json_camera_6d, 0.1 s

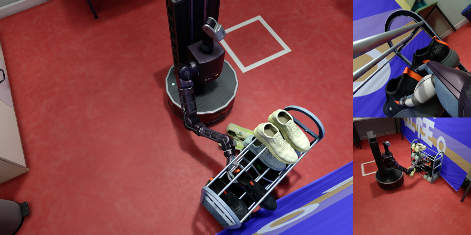R 332 301 1279, 71 63 -32, -70 67 -22, 59, tips 13 7 105, 17 78 107, 3 79 106, -11 80 102, -24 87 86. Base. Camera 1743, -7 -42 -90
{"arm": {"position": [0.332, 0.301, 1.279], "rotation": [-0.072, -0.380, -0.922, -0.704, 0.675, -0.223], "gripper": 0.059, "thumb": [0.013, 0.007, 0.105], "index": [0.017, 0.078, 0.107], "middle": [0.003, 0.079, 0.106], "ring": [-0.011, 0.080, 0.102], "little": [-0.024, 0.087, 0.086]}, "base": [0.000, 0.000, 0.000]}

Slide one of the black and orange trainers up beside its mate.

{"arm": {"position": [0.327, 0.298, 1.280], "rotation": [-0.067, -0.378, -0.923, -0.715, 0.664, -0.220], "gripper": 0.044, "thumb": [0.013, 0.042, 0.097], "index": [0.017, 0.068, 0.108], "middle": [0.004, 0.065, 0.104], "ring": [-0.010, 0.073, 0.102], "little": [-0.024, 0.086, 0.087]}, "base": [0.000, 0.000, 0.000]}
